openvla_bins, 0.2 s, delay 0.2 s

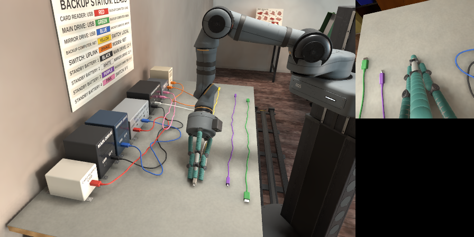R 56 178 825, -15 92 -36, -91 -27 -32, 24. Base. Camera 552, 1 -89 -45

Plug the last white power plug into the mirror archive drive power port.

128 128 128 128 128 128 27 128 128 128
